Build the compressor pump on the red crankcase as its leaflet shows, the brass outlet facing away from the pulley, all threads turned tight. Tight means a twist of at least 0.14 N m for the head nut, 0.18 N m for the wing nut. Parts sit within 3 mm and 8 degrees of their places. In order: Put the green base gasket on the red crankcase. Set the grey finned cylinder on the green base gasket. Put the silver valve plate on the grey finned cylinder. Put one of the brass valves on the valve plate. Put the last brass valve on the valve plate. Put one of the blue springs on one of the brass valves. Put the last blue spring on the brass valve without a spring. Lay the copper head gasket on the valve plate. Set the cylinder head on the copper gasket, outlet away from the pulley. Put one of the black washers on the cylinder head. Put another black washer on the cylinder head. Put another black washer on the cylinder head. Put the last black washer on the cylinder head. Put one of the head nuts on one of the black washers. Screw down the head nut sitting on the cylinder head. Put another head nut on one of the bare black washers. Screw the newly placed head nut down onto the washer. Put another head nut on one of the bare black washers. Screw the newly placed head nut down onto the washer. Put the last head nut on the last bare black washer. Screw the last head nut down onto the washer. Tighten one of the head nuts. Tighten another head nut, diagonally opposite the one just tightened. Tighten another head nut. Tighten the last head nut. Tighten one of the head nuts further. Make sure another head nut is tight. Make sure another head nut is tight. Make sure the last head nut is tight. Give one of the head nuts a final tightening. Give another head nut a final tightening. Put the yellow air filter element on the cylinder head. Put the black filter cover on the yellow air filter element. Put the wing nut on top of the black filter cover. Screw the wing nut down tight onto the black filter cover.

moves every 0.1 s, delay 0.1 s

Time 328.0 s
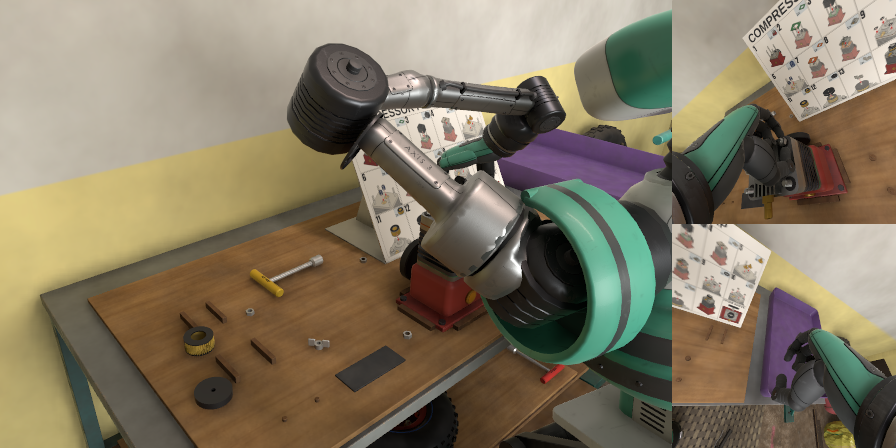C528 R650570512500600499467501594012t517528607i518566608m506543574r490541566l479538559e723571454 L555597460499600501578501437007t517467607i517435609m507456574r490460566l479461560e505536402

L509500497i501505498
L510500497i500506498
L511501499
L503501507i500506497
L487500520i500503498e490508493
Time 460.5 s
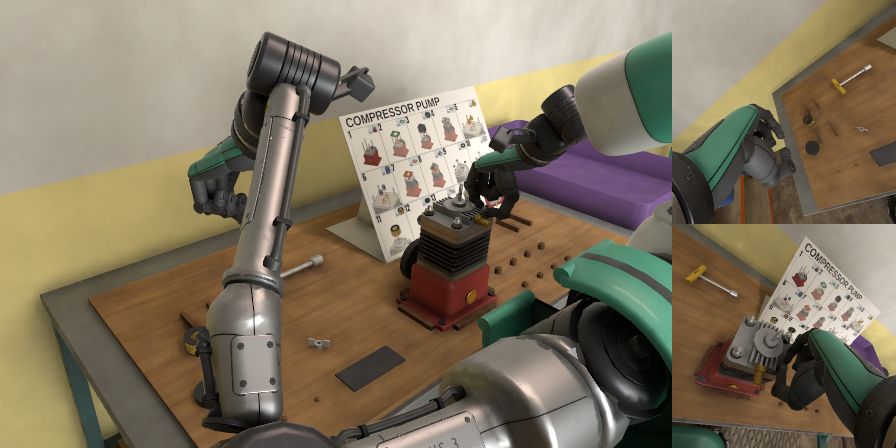C528 R563596451499600502453498588005t520532606i518562607m507543574r490540567l479539560e650556477 L477571387500600500569500428007t518469606i518437607m506457574r490460566l479461559e493568298

Rt499501500
Rt498500500
hold
Rt499499500
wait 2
R500500495
R500500491
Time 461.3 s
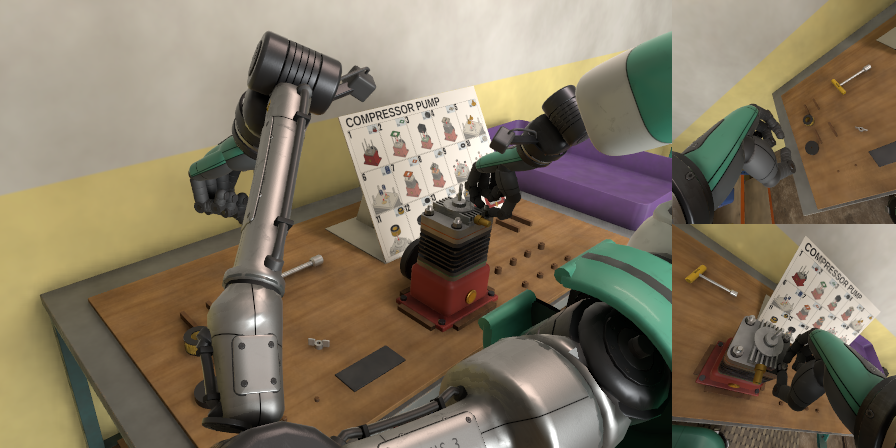C528 R563596450499600502453498588005t518532606i518562607m507543574r490540567l479539560e649556477 L477571387500600500569500428007t518469606i518437607m506457574r490460566l479461559e493568298

R501500494t499500500
R504501499i500498500
R506501502
R508501502i501496499
R509501500
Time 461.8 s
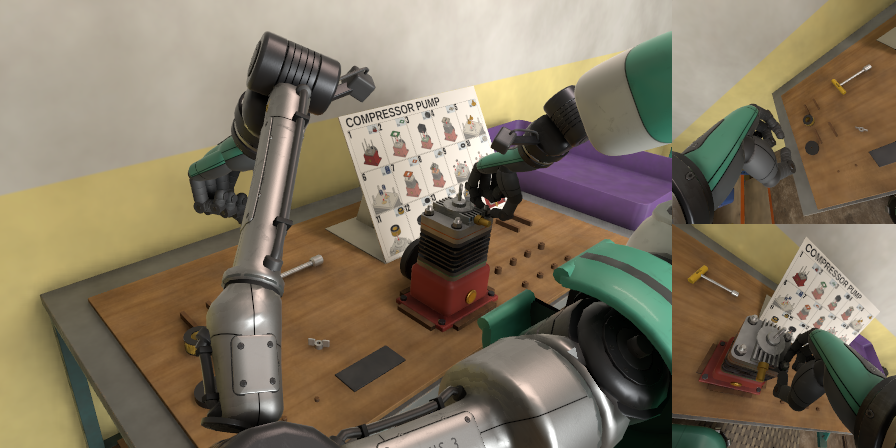C528 R564596449499600502453498588006t517532606i518564609m507543574r490540566l479539560e649556476 L477571387500600500569500428007t518469606i518437607m506457574r490460566l479461559e493568298

R509501499
R508501496i500495498
R508501495
R509501495i501494498
R509501499
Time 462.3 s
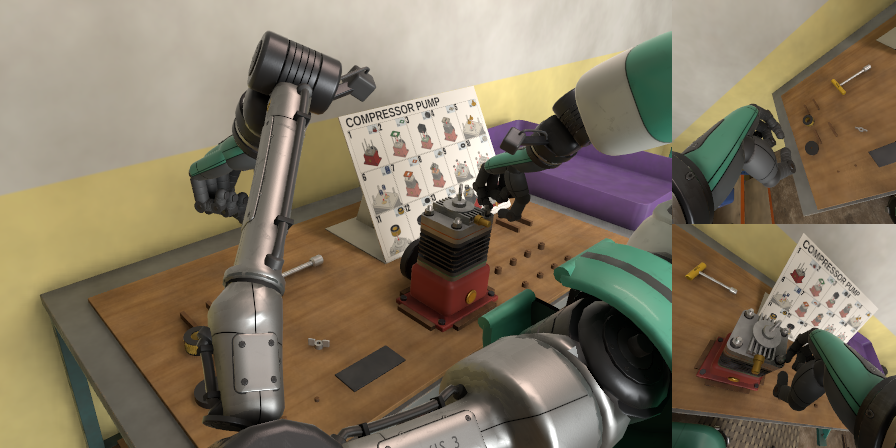C528 R567596449499600502453498588006t517532606i518562608m507543574r490540566l479539560e652556476 L477571387500600500569500428007t518469606i518437607m506457574r490460566l479461559e493568298

R500500515
R490500530i500499499e498501501
R488501523i499502500
R492501505i499503501
R498501493
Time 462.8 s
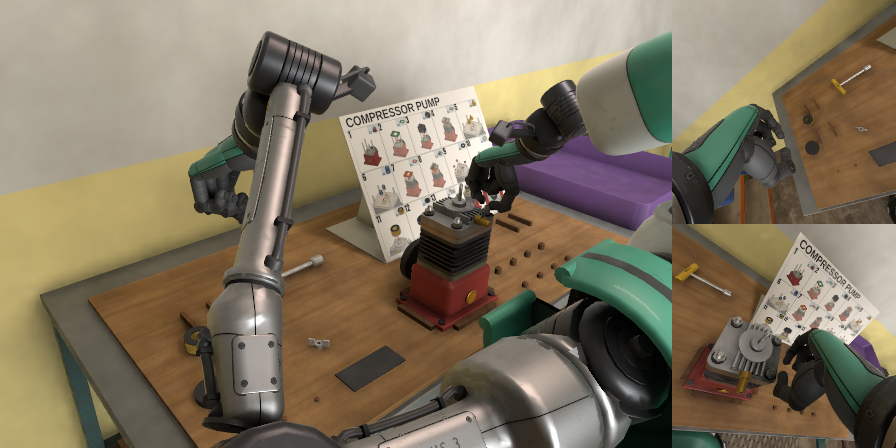C528 R563596456499600501453498588004t517533606i518560607m507543574r490540567l479539560e653557476 L477571387500600500569500428007t518469606i518437607m506457574r490460566l479461559e493568298

R501501492
R501501492t502499501
R500501492t503498502
R497501493
R495502495t505498502
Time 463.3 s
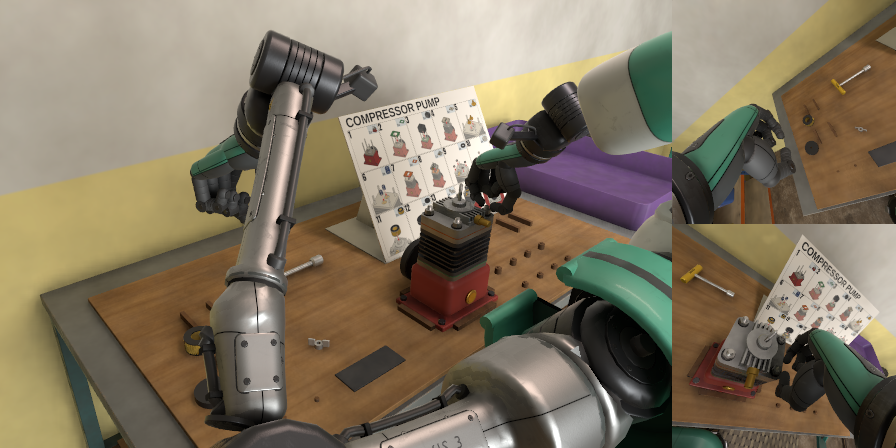C528 R564596453499600502453498588004t514533606i518561608m507543574r490540567l479539560e651556476 L477571387500600500569500428007t518469606i518437607m506457574r490460566l479461559e493568298

R493502497
R493502497t507499500
R498501493
R504501489t503501499
R508501492t500501499
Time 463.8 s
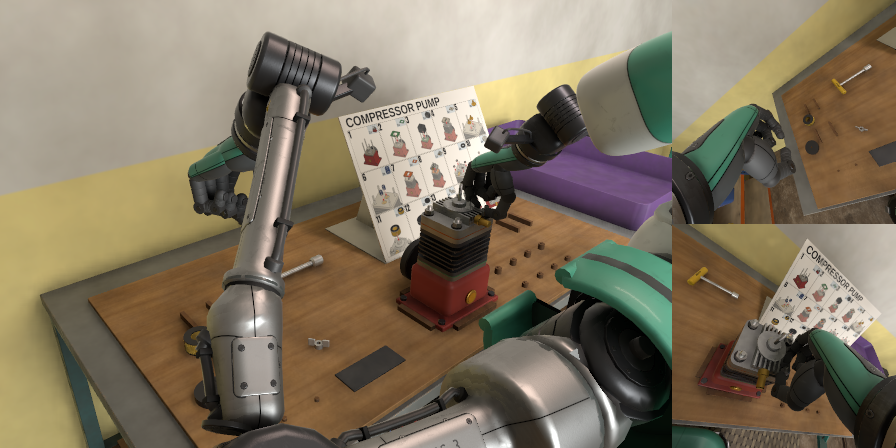C528 R562596449499600502453498588006t520531607i518562608m507543574r490540567l479539560e647555477 L476571387500600500569500428007t518469606i518437608m506457574r490460566l478461559e493568298

R508500498t499501499
R508501502t497501499
R508501502t498501500
R509502501i501497499
R509502499
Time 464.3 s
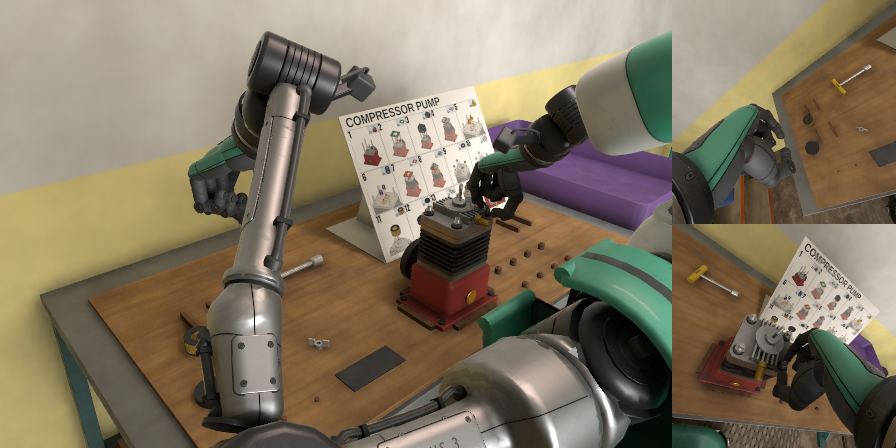C528 R564596450499600502453498588006t518532606i518564608m507543574r490540567l479539560e650556476 L477571387500600500569500428007t518469606i518437607m506457574r490460566l479461559e493568298

R508501496i501496499
R507501494
R509501495i501494498
R510501499
R501501515i501494497
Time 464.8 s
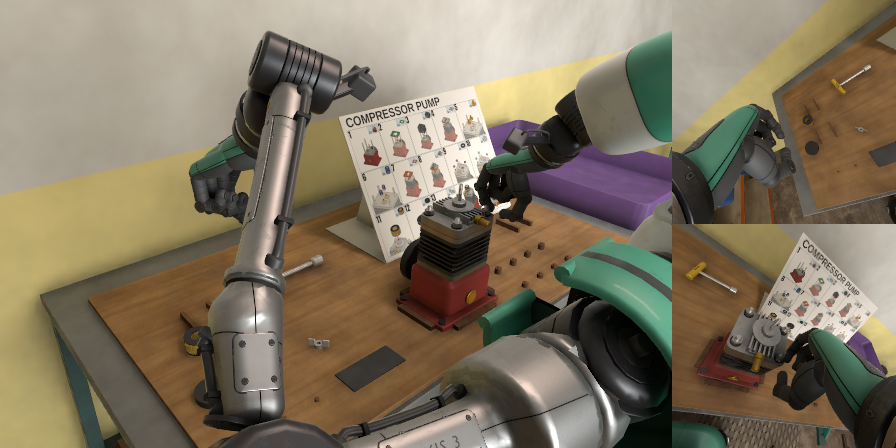C528 R568596449499600502453498588004t518533607i518560608m507543574r490540567l479539560e653556476 L477571387500600500569500428007t518469606i518437607m506457574r490460566l479461559e493568298

R490501529i500498499e497501501
R488502523i499502501
R492501505i499503501
R498501493
R501500492t500499500
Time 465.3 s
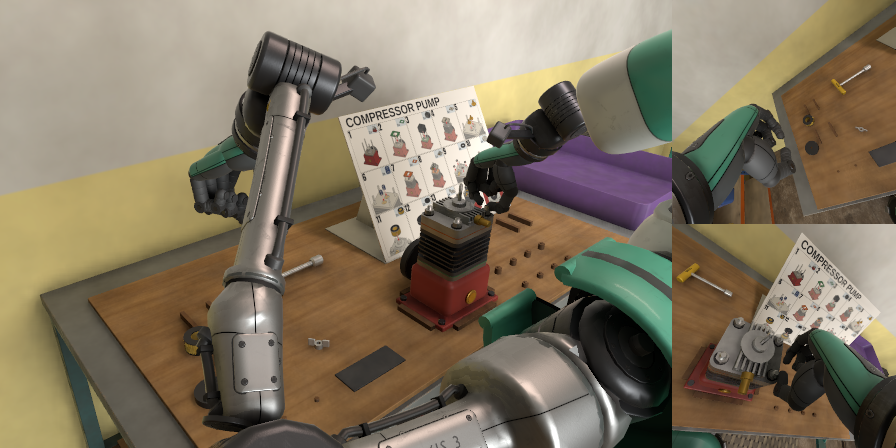C528 R563596455499600502453498588004t516534606i518561607m507543574r490540567l479539560e652557476 L477571387500600500569500428007t518469606i518437607m506457574r490460566l479461559e493568298

R501500492
R499501493t502498501
R497502494t503498501
R495502495t505498501
R494501496
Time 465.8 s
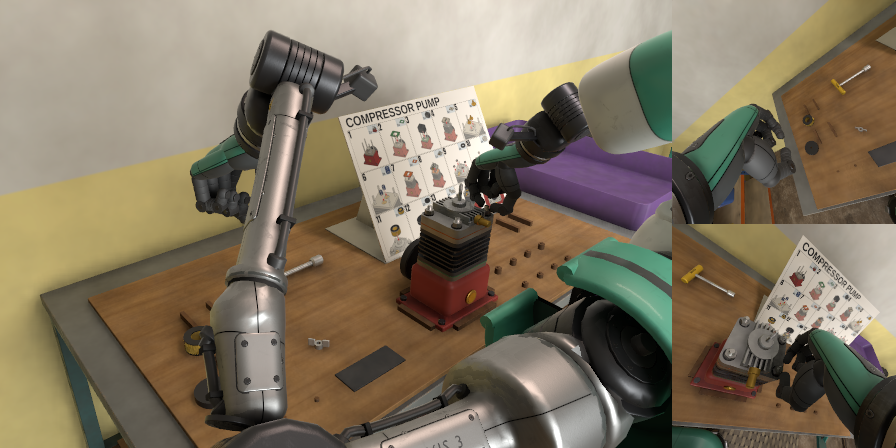C528 R563596453499600502453498588005t513532606i518561607m507543574r490540567l479539560e650556476 L477571387500600500569500428007t518469606i518437607m506457574r490460566l479461559e493568298

R493501497t507499501
R498501497t508500500
R504502497t506502499
R507502498
Rt498502499
